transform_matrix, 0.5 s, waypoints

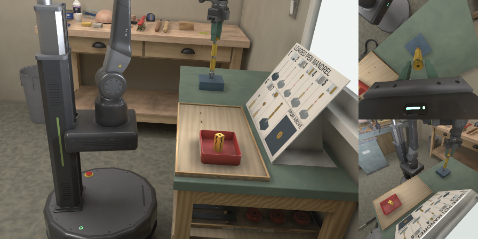R 507 24 1065, 0 0 -100, 66 75 0, 37. Camera 109 -1314 1346, 17 88 -44, 98 -16 6
matrix: -0.753 0.658 -0.001 0.507 0.658 0.753 -0.005 0.024 -0.002 -0.004 -1.000 1.065; gripper: 0.037

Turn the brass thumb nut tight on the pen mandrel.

matrix: -1.000 0.024 0.000 0.507 0.024 1.000 -0.005 0.024 0.000 -0.005 -1.000 1.064
